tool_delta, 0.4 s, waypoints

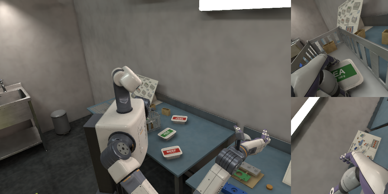R 401 530 751, 24 -6 97, 96 13 -23, 96, tips 15 -12 123, 21 106 124, 4 106 125, -13 107 122, -28 104 102. L -97 971 1632, 16 94 29, 44 19 -87, 94, tips 15 9 124, 21 -103 125, 4 -97 125, -13 -99 122, -28 -106 101. Base. Camera 1013, -4 41 91, 100 9 0

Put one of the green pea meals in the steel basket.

R500500500 L500500501500500500502t500503499i500496498m500497500r500496500l500499500 B500500500
